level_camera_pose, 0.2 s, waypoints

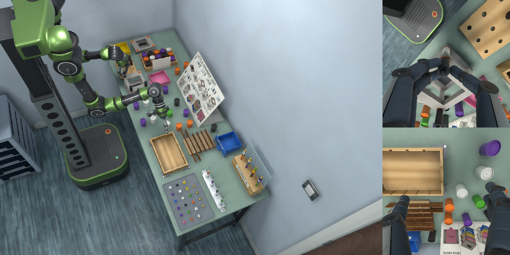R -79 1491 971, 0 100 0, -48 0 88, 126, tips 0 -75 146, 12 74 147, -12 74 147. L -351 1528 1386, -2 100 -4, 44 5 90, 12, tips 0 14 143, 12 -17 145, -12 -14 146. Base. Camera 1669, 6 84 53, 100 -7 0
R480873493500600500452500588126t500500500i500500500m500500500 L412882597498600496544505590012t500500500i500500500m500500500 B500500500

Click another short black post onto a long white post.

L412882597498600496544504590021t500506501i500496500m500494500
